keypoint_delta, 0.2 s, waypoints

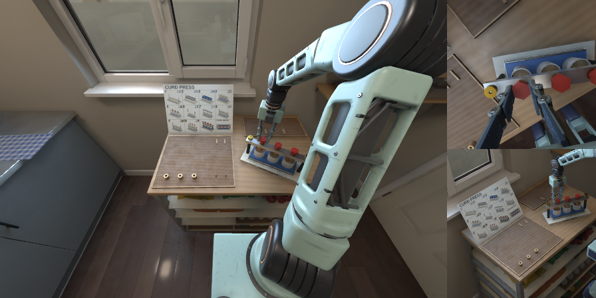R 196 514 517, 0 100 0, 93 0 -36, 30. Base. Camera 1562, 0 76 65, 100 0 0

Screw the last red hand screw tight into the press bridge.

R500500499520500512480500488 B500500500
